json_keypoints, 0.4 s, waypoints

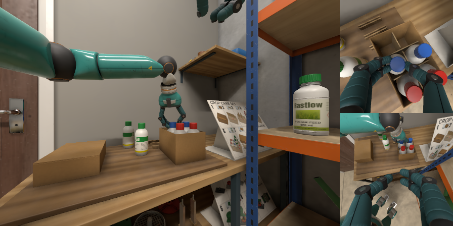R 384 42 373, 47 42 -78, 66 -75 0, 15, tips 0 -16 145, 12 16 147, -12 16 147. L 649 218 150, 48 10 -87, 26 -97 3, 25, tips 0 24 145, 12 -18 146, -12 -18 146. Base. Head 23 0. Camera 183 35 197, 92 39 0, 39 -92 0
{"right": {"points": [326.8, -8.0, 465.9, 372.3, 54.9, 372.7, 395.1, 28.7, 372.7], "thumb": [0.0, -16.3, 145.4], "index": [11.5, 15.5, 146.9], "middle": [-11.5, 15.5, 146.9]}, "left": {"points": [591.5, 206.5, 254.7, 654.3, 196.6, 150.5, 642.8, 239.8, 149.1], "thumb": [0.0, 24.1, 145.1], "index": [11.5, -17.7, 145.8], "middle": [-11.5, -17.6, 146.5]}, "base": [0.0, 0.0, 0.000], "head": [0.397, 0.001]}

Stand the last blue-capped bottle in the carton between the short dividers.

{"right": {"points": [327.0, -8.0, 466.0, 372.5, 55.0, 372.9, 395.4, 28.7, 372.9], "thumb": [0.0, -16.4, 145.4], "index": [11.5, 15.1, 146.8], "middle": [-11.5, 15.1, 146.8]}, "left": {"points": [591.5, 207.0, 262.2, 655.2, 192.4, 157.9, 641.2, 245.1, 156.2], "thumb": [0.0, 29.6, 145.2], "index": [11.5, -23.0, 146.0], "middle": [-11.5, -23.7, 146.5]}, "base": [0.3, 0.0, 0.000]}
